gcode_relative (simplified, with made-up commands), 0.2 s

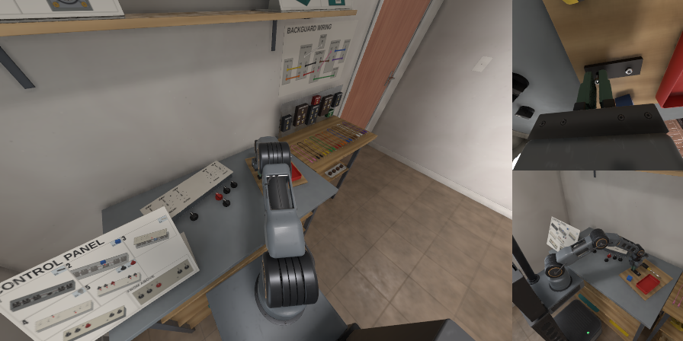R 570 -277 45, 0 0 -100, -21 -98 0, 9. Base. Camera 8 122 750, 59 -39 -71, -54 -84 0

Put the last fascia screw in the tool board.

G91 G1 X0.4 Y-0.3 Z-6.2 A0.0 B0.0 C0.0 S0.0
